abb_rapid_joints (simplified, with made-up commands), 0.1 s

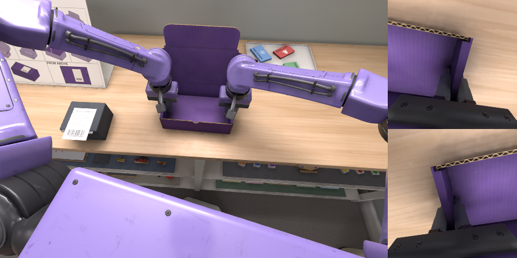R joints 97 15 68 89 -61 -83 85, 492 -4 885, 3 0 -100, -19 98 -1, 14. L joints 128 40 30 116 -59 -58 81, 447 222 885, 1 0 -100, -19 98 -1, 13. Torso joints 764. Base. Head 17 63. Camera 111 18 1460, 43 13 -89, 29 -96 0
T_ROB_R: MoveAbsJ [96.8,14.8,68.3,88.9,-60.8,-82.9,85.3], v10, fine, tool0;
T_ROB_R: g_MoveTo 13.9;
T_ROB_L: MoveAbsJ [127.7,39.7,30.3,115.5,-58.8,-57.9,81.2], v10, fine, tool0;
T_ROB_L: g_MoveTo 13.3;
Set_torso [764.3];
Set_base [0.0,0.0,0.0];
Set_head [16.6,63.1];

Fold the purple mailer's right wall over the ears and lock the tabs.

T_ROB_R: MoveAbsJ [99.1,18.5,65.9,100.2,-81.8,-73.6,96.0], v500, fine, tool0;
T_ROB_R: g_MoveTo 11.0;
T_ROB_L: MoveAbsJ [127.6,39.5,30.4,115.3,-58.1,-58.5,81.0], v10, fine, tool0;
T_ROB_L: g_MoveTo 0.2;
Set_base [-0.1,0.0,0.0];
